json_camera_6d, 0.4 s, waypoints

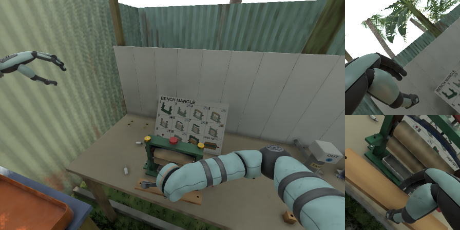R -18 290 516, -18 88 44, 23 -39 89, 43, tips 13 12 105, 18 68 106, 3 68 105. L -370 -128 423, 52 34 78, -46 88 -7, 41, tips 13 -13 104, 18 -66 105, 3 -66 105. Base. Camera 644, 1 -84 -54
{"right": {"position": [-0.018, 0.290, 0.516], "rotation": [-0.957, -0.256, 0.133, 0.229, -0.394, 0.890], "gripper": 0.043, "thumb": [0.013, 0.012, 0.105], "index": [0.018, 0.068, 0.106], "middle": [0.003, 0.068, 0.105]}, "left": {"position": [-0.370, -0.128, 0.423], "rotation": [0.716, 0.326, -0.617, -0.463, 0.884, -0.070], "gripper": 0.041, "thumb": [0.013, -0.013, 0.104], "index": [0.018, -0.066, 0.105], "middle": [0.003, -0.066, 0.105]}, "base": [0.000, 0.000, 0.000]}

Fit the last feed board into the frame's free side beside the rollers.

{"right": {"position": [-0.034, 0.341, 0.585], "rotation": [-0.944, -0.286, 0.162, 0.293, -0.509, 0.809], "gripper": 0.029, "thumb": [0.015, 0.032, 0.101], "index": [0.017, 0.054, 0.103], "middle": [0.003, 0.061, 0.104]}, "left": {"position": [-0.369, -0.129, 0.423], "rotation": [0.716, 0.325, -0.617, -0.464, 0.883, -0.073], "gripper": 0.040, "thumb": [0.013, -0.013, 0.105], "index": [0.018, -0.066, 0.105], "middle": [0.003, -0.066, 0.105]}, "base": [0.000, -0.001, 0.000]}
